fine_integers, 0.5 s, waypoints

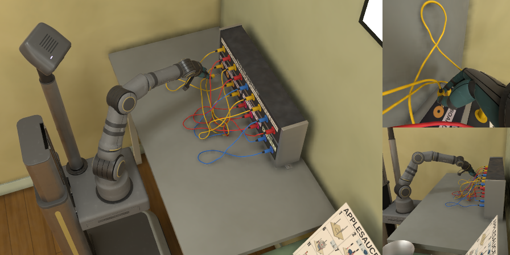R 580 294 75, 71 -14 -69, 2 98 -18, 3, tips 12 28 104, 13 49 105, 6 37 54. Base. Camera 9 -1135 1580, 20 61 -77, 94 -34 -2
57972,29374,7476,-631,23371,-2221,274,1202,2784,10422,1319,4889,10539,560,3747,5353,0,0,0

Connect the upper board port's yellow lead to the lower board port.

60030,29084,6208,-671,23328,-2088,67,1435,4047,9995,1547,3493,10032,558,3748,5343,-1,11,-1
